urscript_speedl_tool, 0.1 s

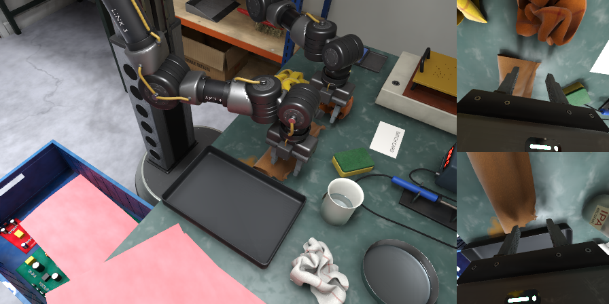R 148 675 481, 0 100 0, 82 0 -57, 55. L 277 675 665, 0 100 0, 82 0 -57, 55. Base. Camera 741, 0 79 61, 100 0 0

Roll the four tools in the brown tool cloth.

speedl(in_tool([0.000, -0.053, -0.011, -0.03, 0.01, 0.00]), a=5) # right
rq_move(112) # right
speedl(in_tool([0.000, -0.056, -0.018, 0.00, 0.00, 0.00]), a=5) # left
rq_move(111) # left
set_base([0.000, 0.000, 0.00])
